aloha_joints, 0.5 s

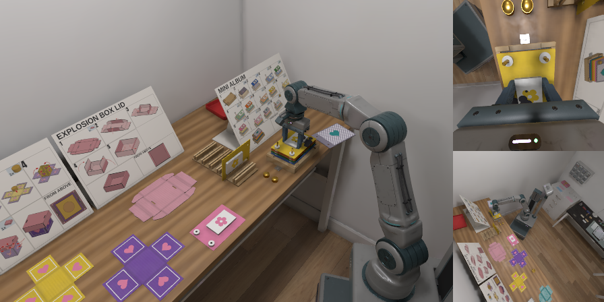R joints 48 22 7 80 -3 78 75, 443 -363 78, 0 0 -100, 90 -44 0, 55. Torso joints 229. Base. Camera 363 725 924, 24 -74 -63, -96 -27 -5
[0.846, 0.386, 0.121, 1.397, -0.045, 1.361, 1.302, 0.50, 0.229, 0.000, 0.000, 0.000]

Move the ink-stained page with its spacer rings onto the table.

[0.839, 0.380, 0.117, 1.322, -0.042, 1.442, 1.301, 0.45, 0.229, 0.000, 0.000, 0.000]
